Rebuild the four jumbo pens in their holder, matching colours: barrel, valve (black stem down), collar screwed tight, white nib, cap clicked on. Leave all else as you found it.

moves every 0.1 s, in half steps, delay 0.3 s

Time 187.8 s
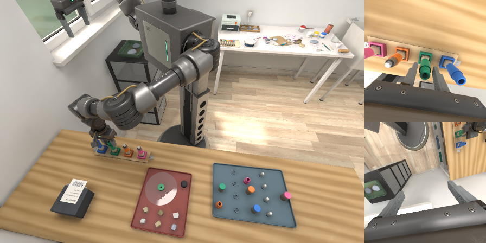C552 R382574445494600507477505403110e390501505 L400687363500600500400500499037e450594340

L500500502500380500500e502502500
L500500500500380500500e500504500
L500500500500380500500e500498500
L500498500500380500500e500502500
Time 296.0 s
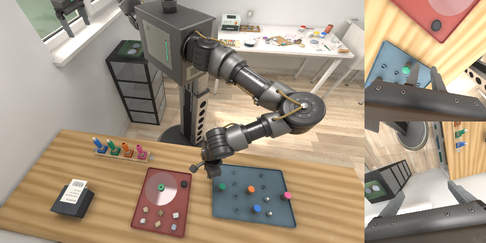C552 R382574445494600507477505403110e389501505 L531682319500600500473500596028e584585330

L615512463e546504559
L613512462e537502550
L613512464e529500544
L615512465e519498528
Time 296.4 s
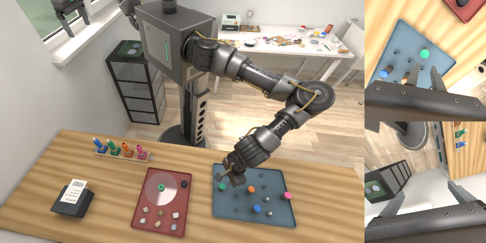C552 R382574445494600506477505403110e389501505 L554684312500600500473500596028e597587344

L615512465e512496517
L610512466e505494507
L598516469
L584518473
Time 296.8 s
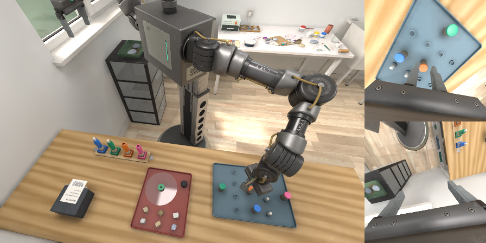C552 R382574445494600506477505403110e389501505 L577687304500600500473500596028e602587350

L554524482e493512489
L529526491e493512491
L508520497e495508493
L502512500e496502496
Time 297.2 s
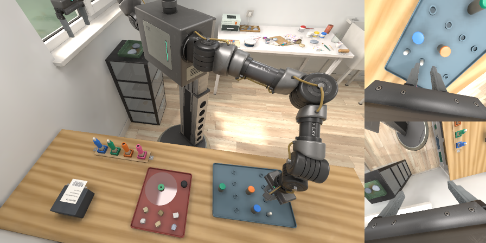C552 R382574445494600506477505403110e389501505 L594691299500600500473500596028e601587349

Le500504500
hold
hold
hold
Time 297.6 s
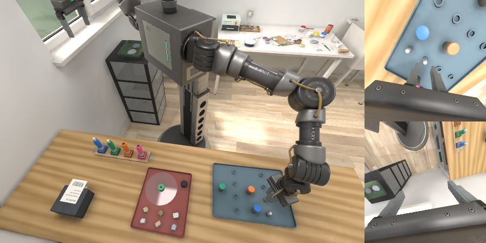C552 R382574445494600507477505403110e389501505 L595694298500600500473500596028e600588348

L500518500
L498538500
L498550498
L498546498
L500532500
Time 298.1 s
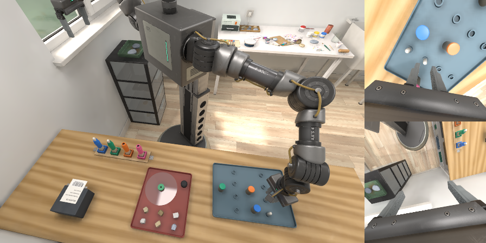C552 R382574445494600506477505403110e389501505 L595696298500600500473500596028e599589347

L500518500
hold
hold
hold
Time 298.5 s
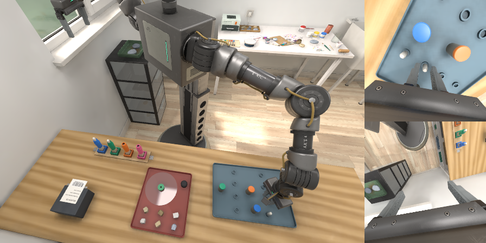C552 R382574445494600507477505403110e389501505 L595704298500600500473500596028e596592343

L500500502500500500480
hold
hold
hold
hold
